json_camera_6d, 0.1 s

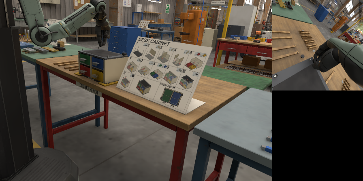R -223 -304 1329, -6 92 39, 14 -38 92, 18, tips 19 34 149, 31 72 151, 9 71 149, -13 51 67. Base. Camera 1233, 6 -94 -34
{"arm": {"position": [-0.223, -0.304, 1.329], "rotation": [-0.989, -0.105, 0.104, 0.137, -0.379, 0.915], "gripper": 0.018, "thumb": [0.019, 0.034, 0.149], "index": [0.031, 0.072, 0.151], "middle": [0.009, 0.071, 0.149], "ring": [-0.013, 0.051, 0.067]}, "base": [0.000, 0.000, 0.000]}

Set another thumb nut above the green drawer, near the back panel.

{"arm": {"position": [-0.229, -0.305, 1.332], "rotation": [-0.989, -0.105, 0.104, 0.137, -0.379, 0.915], "gripper": 0.004, "thumb": [0.021, 0.052, 0.144], "index": [0.029, 0.062, 0.148], "middle": [0.008, 0.065, 0.146], "ring": [-0.013, 0.051, 0.067]}, "base": [0.000, 0.000, 0.000]}
